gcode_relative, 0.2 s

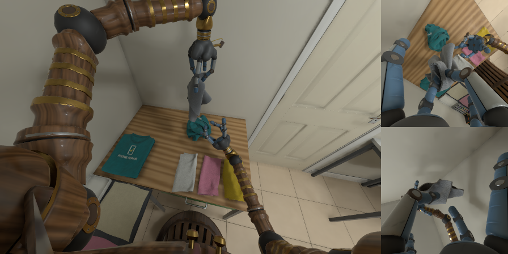R 676 -5 1051, 51 70 50, -81 59 0, 38, tips 0 -29 179, 144 0 159, 0 29 179, -146 0 158. L 756 78 1328, -1 0 -100, -7 -100 0, 2, tips 0 12 178, 115 0 177, 9 -9 179, -116 0 177. Base. Head 11 49. Camera 115 14 1672, 64 12 -76, 18 -98 0

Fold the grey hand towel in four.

T1 G91 G1 X-4.6 Y1.6 Z-0.2 A-0.1 B0.0 C-3.6 S37.6
T2 G91 G1 X-0.4 Y0.6 Z-0.1 A0.1 B-0.4 C1.8 S0.0
